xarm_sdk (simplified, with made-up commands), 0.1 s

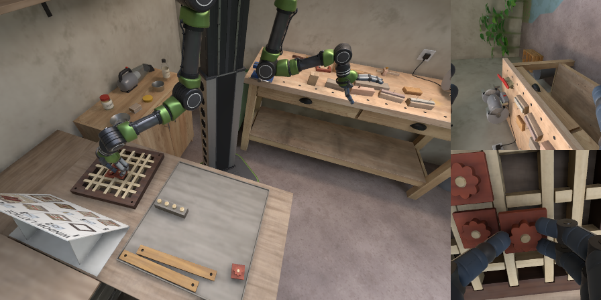R 116 -662 71, 3 4 -100, 68 74 5, 23, tips 0 -23 144, 12 17 145, -12 17 146. L 402 520 317, 66 62 -42, -30 -28 -91, 126, tips 0 75 145, 12 -74 147, -12 -74 147. Base. Camera 835 -545 882, -56 35 -75, 49 87 4
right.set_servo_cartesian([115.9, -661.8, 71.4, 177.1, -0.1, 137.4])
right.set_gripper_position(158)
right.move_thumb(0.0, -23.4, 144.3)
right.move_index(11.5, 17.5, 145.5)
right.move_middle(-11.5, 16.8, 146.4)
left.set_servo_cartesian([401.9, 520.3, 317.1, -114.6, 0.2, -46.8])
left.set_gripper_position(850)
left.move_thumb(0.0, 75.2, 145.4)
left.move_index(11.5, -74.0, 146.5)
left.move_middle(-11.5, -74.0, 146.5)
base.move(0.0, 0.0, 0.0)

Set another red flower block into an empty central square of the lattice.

right.set_servo_cartesian([117.2, -661.2, 69.1, 177.3, 0.3, 137.4])
right.set_gripper_position(60)
right.move_thumb(0.0, -10.3, 140.3)
right.move_index(11.5, 10.0, 143.2)
right.move_middle(-11.5, 3.2, 142.3)
left.set_servo_cartesian([401.9, 520.1, 317.2, -114.6, 0.1, -46.8])
left.move_index(11.5, -74.1, 146.5)
left.move_middle(-11.5, -74.1, 146.5)
base.move(0.0, -0.1, 0.0)
